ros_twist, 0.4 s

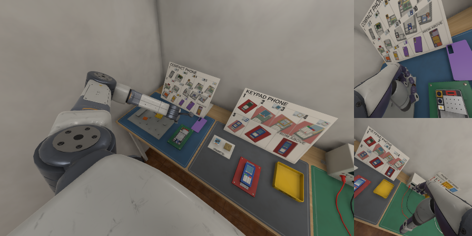R 405 -425 1266, 0 0 -100, 100 0 0, 96, tips 15 -12 123, 21 106 124, 4 106 125, -13 107 122, -28 104 102. L 516 370 901, 1 1 -100, -86 -52 -1, 1, tips 17 -34 106, 19 -56 108, 7 -44 65, -9 -41 58, -22 -41 53. Head 39 50. Camera 110 48 1540, 50 40 -77, 62 -78 0

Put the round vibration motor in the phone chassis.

right_twist: {linear: {x: 0.000, y: 0.000, z: 0.000}, angular: {x: 0.00, y: 0.00, z: 0.00}}
right_gripper: {position: 0.096}
right_thumb: {thumb_x: 0.000, thumb_y: 0.000, thumb_z: 0.000}
right_index: {index_x: 0.000, index_y: 0.000, index_z: 0.000}
right_middle: {middle_x: 0.000, middle_y: 0.000, middle_z: 0.000}
right_ring: {ring_x: 0.000, ring_y: 0.000, ring_z: 0.000}
right_little: {little_x: 0.000, little_y: 0.000, little_z: 0.000}
left_twist: {linear: {x: -0.180, y: -0.163, z: 0.000}, angular: {x: -0.02, y: 0.00, z: -0.73}}
left_gripper: {position: 0.000}
left_thumb: {thumb_x: 0.000, thumb_y: 0.000, thumb_z: 0.000}
left_index: {index_x: 0.000, index_y: 0.000, index_z: 0.000}
left_middle: {middle_x: 0.000, middle_y: 0.000, middle_z: 0.000}
left_ring: {ring_x: -0.002, ring_y: -0.002, ring_z: -0.002}
left_little: {little_x: -0.001, little_y: -0.003, little_z: -0.003}
head: {pan: 0.00, tilt: 0.00}
